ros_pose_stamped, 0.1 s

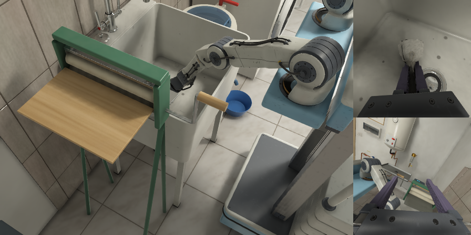R 596 -65 792, -16 98 -7, 93 17 32, 80. L 839 110 27, 54 26 -80, 49 -87 4, 12. Camera 326 888 1185, 26 -53 -81, -87 -49 3
right_pose: {position: {x: 0.5964, y: -0.0647, z: 0.7918}, orientation: {x: -0.377, y: -0.627, z: -0.521, w: 0.440}}
right_gripper: {position: 0.0800}
left_pose: {position: {x: 0.8393, y: 0.1095, z: 0.0274}, orientation: {x: -0.916, y: -0.247, z: -0.310, w: 0.060}}
left_gripper: {position: 0.0120}

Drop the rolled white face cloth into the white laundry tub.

right_pose: {position: {x: 0.5963, y: -0.0646, z: 0.7918}, orientation: {x: -0.377, y: -0.627, z: -0.521, w: 0.440}}
left_pose: {position: {x: 0.8399, y: 0.1103, z: 0.0224}, orientation: {x: -0.917, y: -0.244, z: -0.310, w: 0.060}}
left_gripper: {position: 0.0495}
